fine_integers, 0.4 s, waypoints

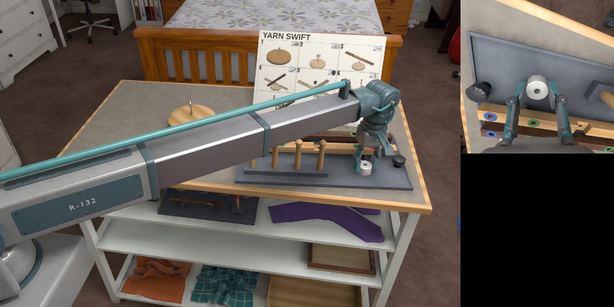R 619 -732 33, 0 0 -100, -34 94 0, 39. Base. Camera -293 -534 778, 76 17 -62, 18 -98 -4
61907,-73228,3317,5450,-30936,38,3859,0,0,0

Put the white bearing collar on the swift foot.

62031,-73071,4718,5454,-30941,48,41,1,0,0
